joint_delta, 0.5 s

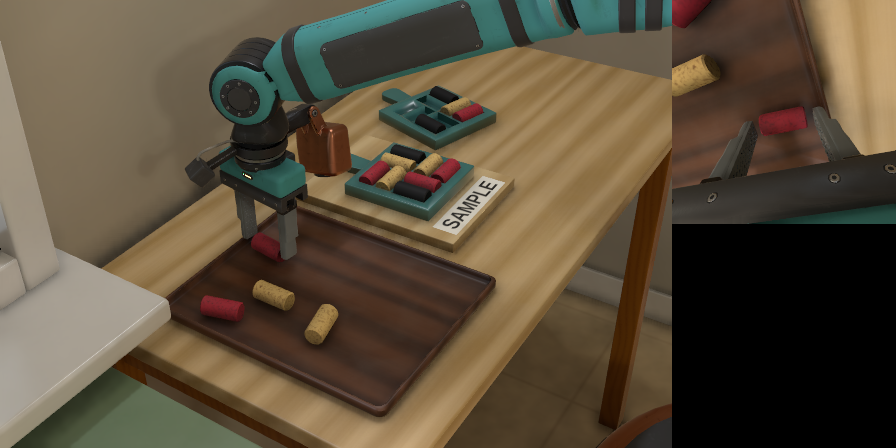R joints 0 9 103 0 68 116, 725 -5 32, 0 0 -100, 90 -44 0, 62. Camera 350 905 729, 24 -79 -57, -96 -27 -4

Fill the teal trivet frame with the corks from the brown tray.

R500500501500500500482
